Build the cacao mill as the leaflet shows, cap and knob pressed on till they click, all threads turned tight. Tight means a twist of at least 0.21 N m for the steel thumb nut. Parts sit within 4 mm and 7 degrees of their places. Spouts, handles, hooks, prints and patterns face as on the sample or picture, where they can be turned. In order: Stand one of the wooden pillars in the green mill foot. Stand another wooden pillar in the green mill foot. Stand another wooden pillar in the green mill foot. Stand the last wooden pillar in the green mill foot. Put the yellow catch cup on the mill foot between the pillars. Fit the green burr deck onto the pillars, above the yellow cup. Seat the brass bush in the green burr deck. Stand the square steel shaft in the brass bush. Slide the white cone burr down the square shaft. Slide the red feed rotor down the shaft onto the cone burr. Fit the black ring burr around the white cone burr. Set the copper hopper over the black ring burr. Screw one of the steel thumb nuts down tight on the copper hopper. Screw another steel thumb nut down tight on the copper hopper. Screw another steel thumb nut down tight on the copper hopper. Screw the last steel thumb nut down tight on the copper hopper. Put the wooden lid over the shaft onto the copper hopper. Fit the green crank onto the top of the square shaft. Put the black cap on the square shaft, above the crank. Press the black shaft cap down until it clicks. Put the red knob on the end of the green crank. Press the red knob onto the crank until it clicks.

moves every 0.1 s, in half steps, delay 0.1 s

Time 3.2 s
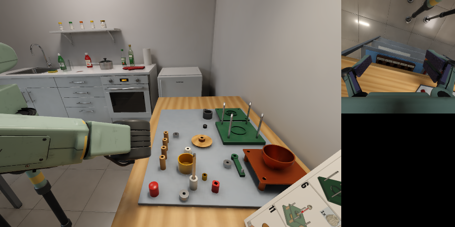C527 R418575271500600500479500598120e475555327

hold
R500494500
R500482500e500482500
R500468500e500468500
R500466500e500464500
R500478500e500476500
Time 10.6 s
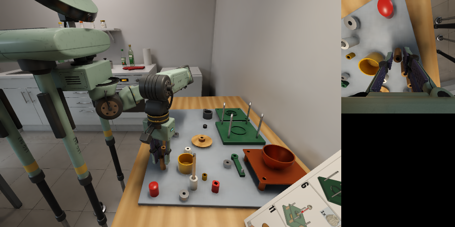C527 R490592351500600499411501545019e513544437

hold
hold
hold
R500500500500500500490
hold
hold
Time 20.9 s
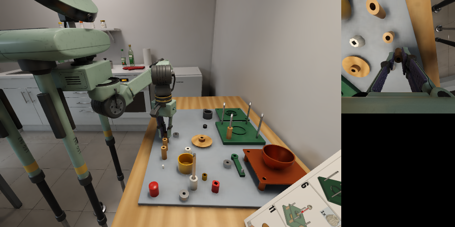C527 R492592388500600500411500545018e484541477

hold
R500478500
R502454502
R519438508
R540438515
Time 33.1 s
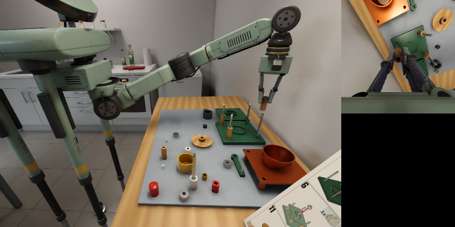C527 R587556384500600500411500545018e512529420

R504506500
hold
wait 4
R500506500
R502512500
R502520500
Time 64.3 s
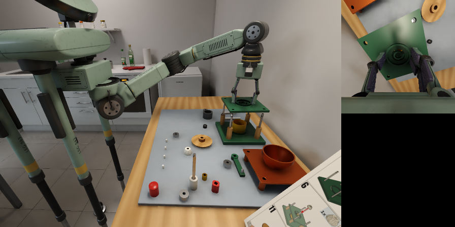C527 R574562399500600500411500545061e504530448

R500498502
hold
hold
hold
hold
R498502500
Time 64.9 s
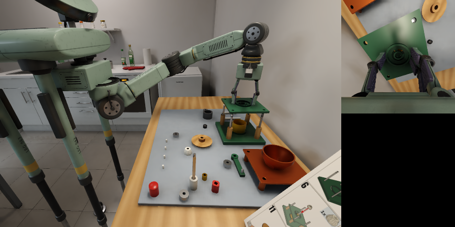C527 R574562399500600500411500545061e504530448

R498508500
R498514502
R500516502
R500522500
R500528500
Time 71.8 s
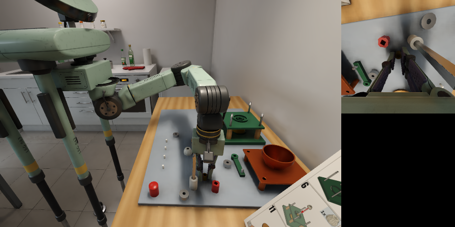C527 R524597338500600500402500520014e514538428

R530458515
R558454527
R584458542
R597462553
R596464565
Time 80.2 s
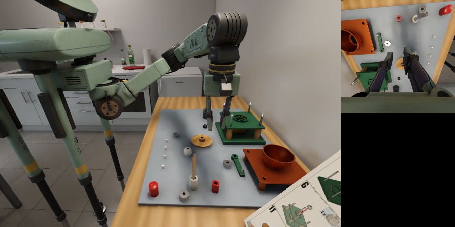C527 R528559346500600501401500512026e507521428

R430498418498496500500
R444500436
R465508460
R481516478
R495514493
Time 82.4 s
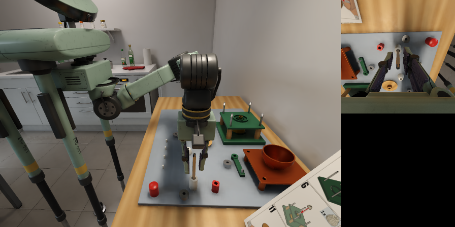C527 R514578329500600500400500509026e512528418

hold
hold
hold
hold
hold
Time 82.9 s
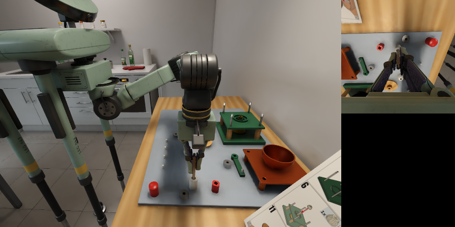C527 R514578329500600500400500509008e512528418

hold
hold
hold
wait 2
R500484500
R500466500
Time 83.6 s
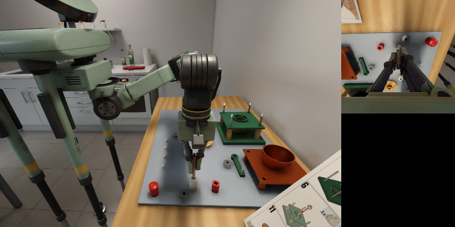C527 R514576329500600500400500509007e512528418

R500440500
R502426502
R515428510
R535446524
R566466544
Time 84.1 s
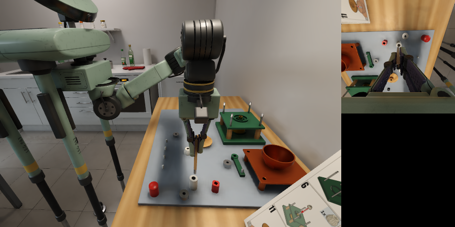C527 R518560332500600500400500509007e509522418

R590480560
R603486572500498500500
R606488576
R602486580502498498500
R599484587
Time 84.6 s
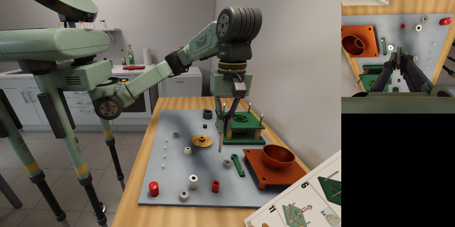C527 R544556351500600500400500508007e509525428

R596484593502498500500
R590484598
R583484601500498498500
R575484604
R565484609
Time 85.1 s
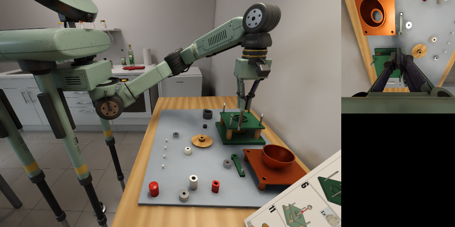C527 R566552376500600499400500507007e507526435

R556486610502498500500
R542488602
R528494581
R514506549
R507518527
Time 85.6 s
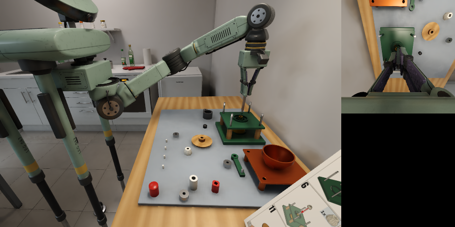C527 R574551396500600500400500506007e505527442

hold
R500506502
hold
hold
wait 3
R502506498
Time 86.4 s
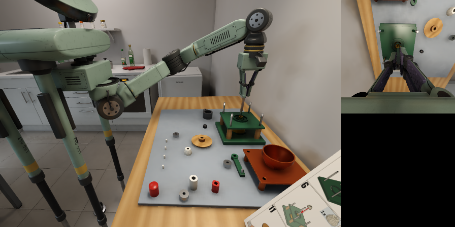C527 R574553398500600500400500506007e505527443

R504512498
R502516498
R500512500
R500510500
R500508500
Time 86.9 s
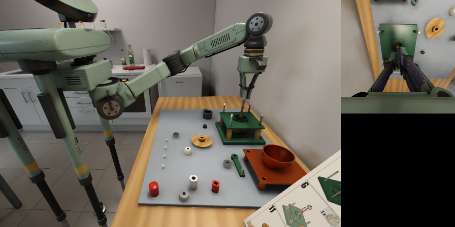C527 R574556397500600500400500506007e505529444

R500506500
R500502500
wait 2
R500506500
R500512500
R500516500
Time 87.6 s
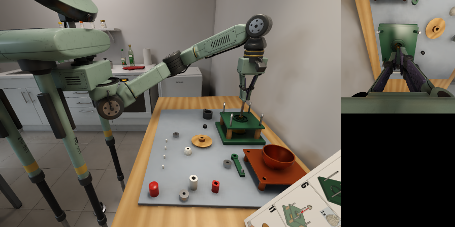C527 R574558397500600501400500506007e505530445

R500512500
R500508500
hold
hold
R500504500500500500513
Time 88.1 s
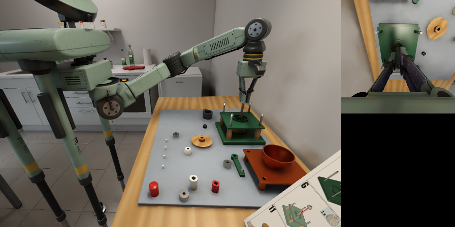C527 R574560397500600500400500506007e505531445

hold
hold
hold
hold
hold
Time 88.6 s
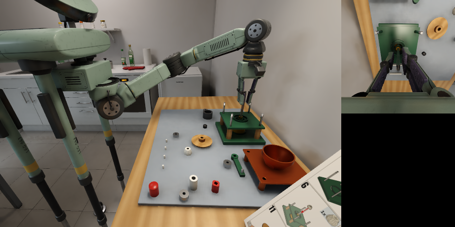C527 R574560397500600500400500506020e505531446

R500490500
R500476500
R500454498
R500434498
R491428495
R476442489
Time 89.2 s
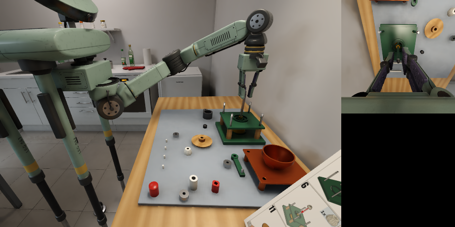C527 R574550397500600500400500506020e505525440

R453476477500500500522
R425516467
R411548460
R404568457
R402576455
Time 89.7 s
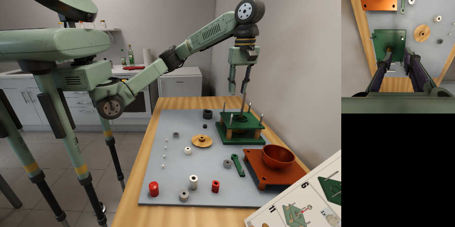C527 R558550390501600501400501506039e500526451

R402580455
R400582456
R404578455
R404578455
R402580455
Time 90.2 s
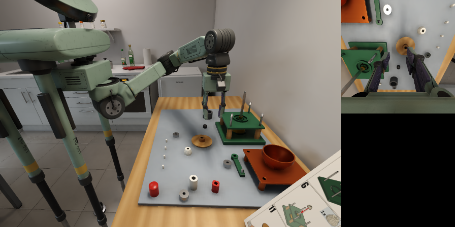C527 R534570378501600501400501506042e498532458

R408574459
R421564463
R442552473
R466542484
R487528493
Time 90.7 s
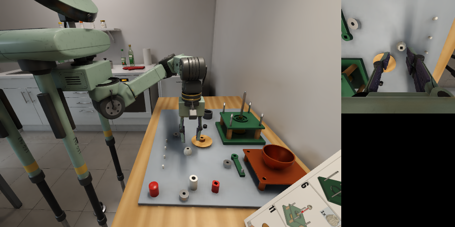C527 R514587369500600501400500506042e500535458

hold
R500502500
hold
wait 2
R500516502
R502532502500502500500
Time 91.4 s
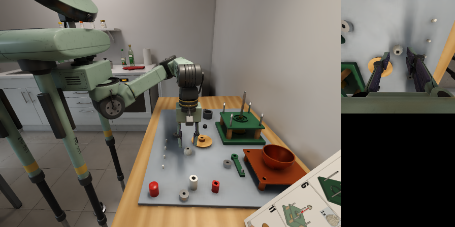C527 R513589369500600500400500506042e500536458

R502540502
R500534500
R498520500
hold
hold
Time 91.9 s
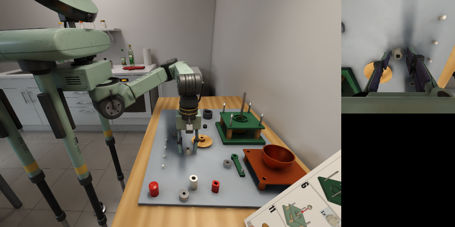C527 R514596369500600500400500507042e501539459

R502500500500500500477
hold
hold
hold
hold
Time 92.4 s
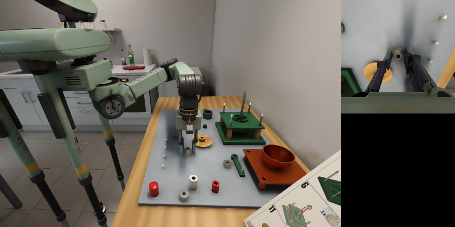C527 R514596369500600500400500507027e501539459

hold
hold
R500498500500500500490
hold
hold
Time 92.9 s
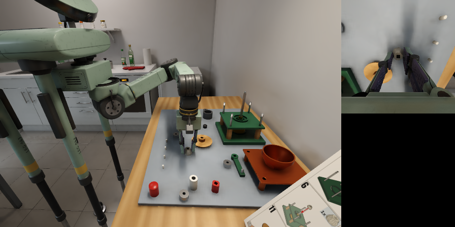C527 R514596369500600500400500507026e501539459

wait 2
R502486500
R506466503
R526444515
R548428529
R571418542
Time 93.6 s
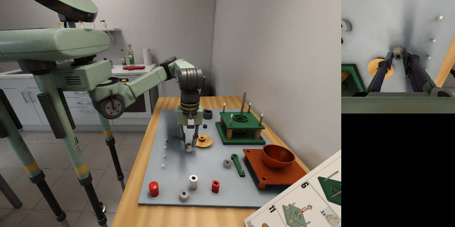C527 R517588371500600500400500507026e499536460

R584416548
R589418550
R589418550502502498500
R589416552
R591414552
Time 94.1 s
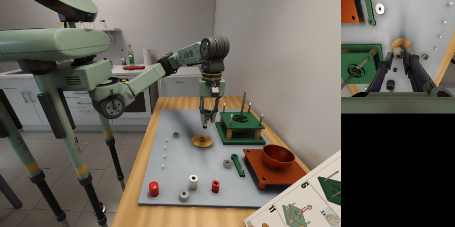C527 R538567383499600500400499508026e497531459

R593416551
R591418550
R591418550502502498500
R586426548
R582448545e513466440
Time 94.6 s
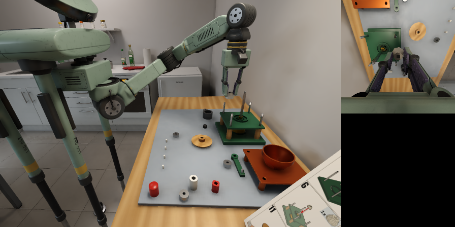C527 R561545397499600500400499508026e500523447

R573474542e510474448
R549502526e509492473
R528518515e505506493
R513518505e502506504
hold
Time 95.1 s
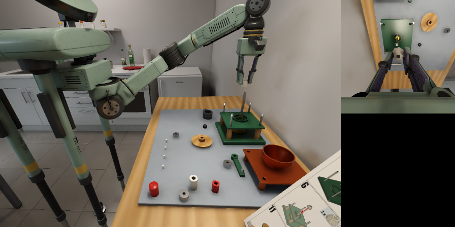C527 R575543404500600500400500508026e502521441

hold
hold
hold
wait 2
R499502490500502500500
R498506482
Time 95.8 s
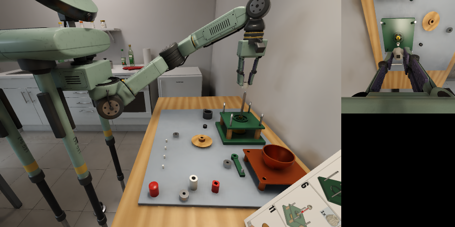C527 R575543404500600501400500509026e502521441

R499508474
R499508476
R498510482
R499512494
R500512500
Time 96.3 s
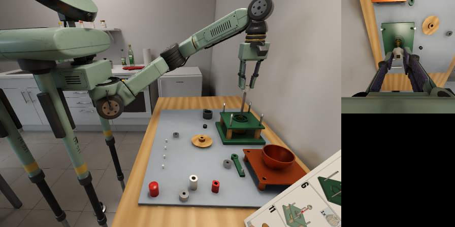C527 R574546399500600501400500509026e503522440

R500512500
R500512500
R500512500
hold
hold
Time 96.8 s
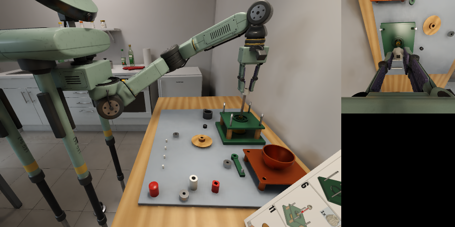C527 R574548399500600501400500509026e503523441

hold
R500514500
R500530500
R500552502
R500562502
R500570500
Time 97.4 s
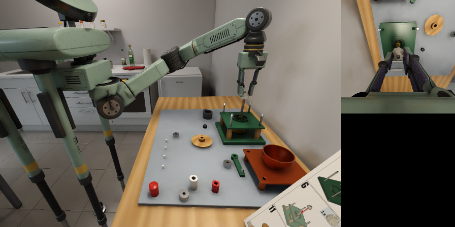C527 R574556399500600501400500509026e504527446

R500568500
R500564500
R500556500
R500540500
R498526500
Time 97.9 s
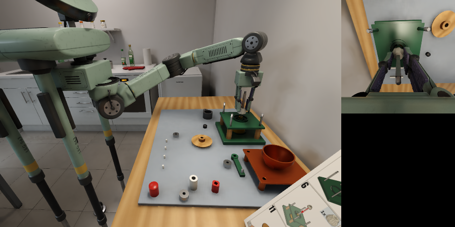C527 R574572399500600501400500509026e504534451

R500512500
R500504500
hold
hold
R500502500500502500513
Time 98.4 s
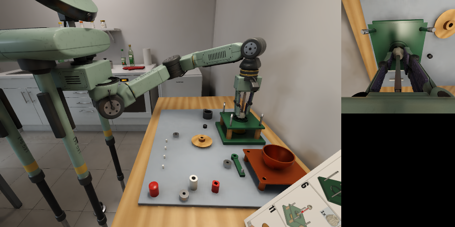C527 R574574399500600500400500509026e504535451

hold
hold
hold
hold
hold
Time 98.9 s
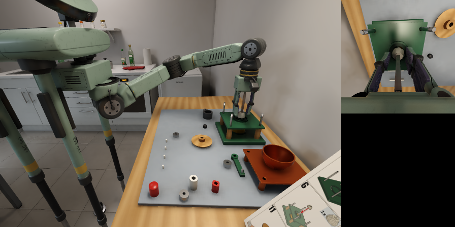C527 R574574399500600501401500510040e504535451

R500492500
R500482500
R500464500
R500444500
R500428500
R500422498
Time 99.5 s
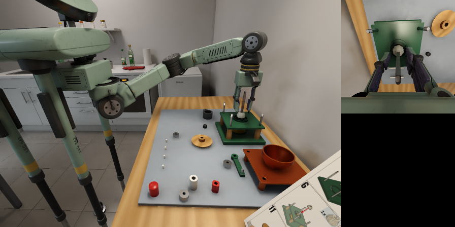C527 R574565399500600500401500510040e504530448

R500420500
R500420500
R495430493
R487446479
R475478459500500500497
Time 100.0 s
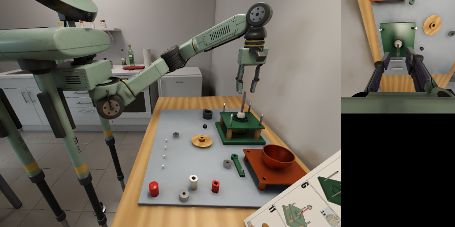C527 R573545397500600500401500510039e503522440

R460512434
R448540416
R440554404
R438560401
R437562399
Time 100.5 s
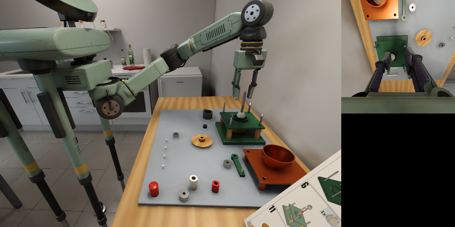C527 R560554377501600501401500510036e504523440

R435564397
R435564397
R437562399
R437562399
R438560401
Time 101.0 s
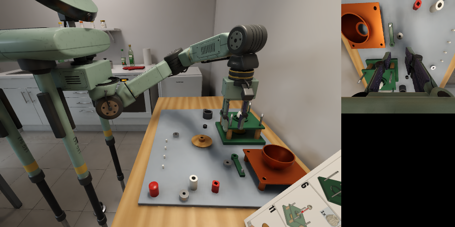C527 R546568353500600501401500510036e509527432

R436562401
R440558406
R450548421
R465540442
R480536466
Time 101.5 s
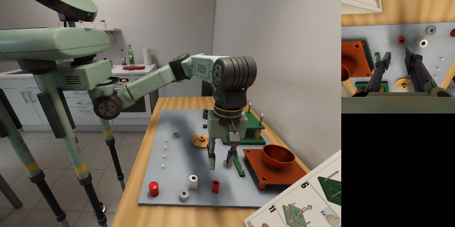C527 R530583329500600501401500510037e513531417

R492524487
R498510498
R500502500
hold
hold
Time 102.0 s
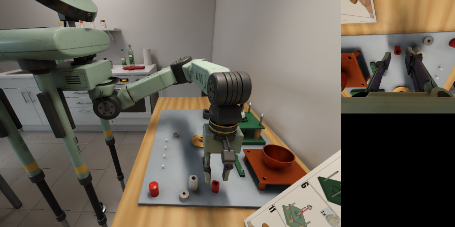C527 R529587327500600500401500510036e514532416

hold
R502508500
R502520500500498500500
R502534500
R502538500
R502536502
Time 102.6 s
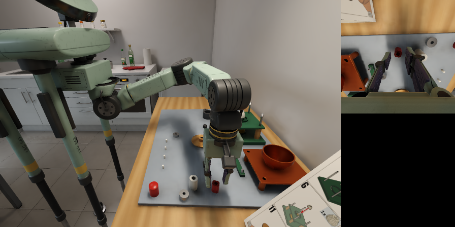C527 R530592327500600500400500509036e515535416

R500524500
R500512500
hold
hold
R500500500500500500477
hold
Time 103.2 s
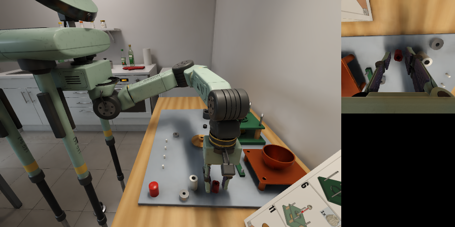C527 R530596327500600500400500509036e515536417

hold
hold
hold
hold
hold
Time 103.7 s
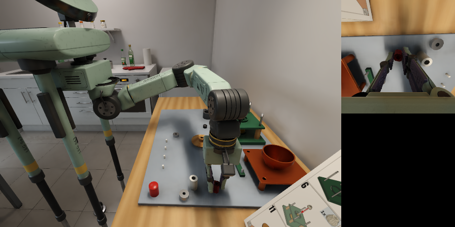C527 R530596327500600500400500509020e515536416

hold
R500500500500500500490
hold
hold
hold
hold
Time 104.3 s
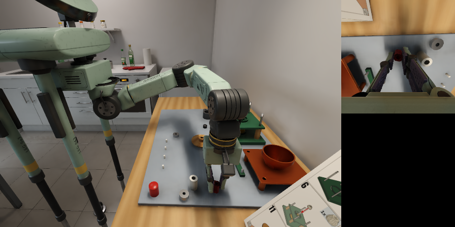C527 R530596327500600500400500509020e515536416

hold
R500484502
R505468507
R515448528500492500500
R528436551500486500500
R543430575500480500500
R551430591500476500500
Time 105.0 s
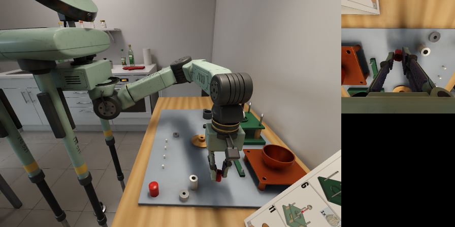C527 R534585335500600500400500503020e512531424

R556430598500474500500
R556430598502474500500
R556428598502474502500
R554430596502474502500
R556430598502474500500
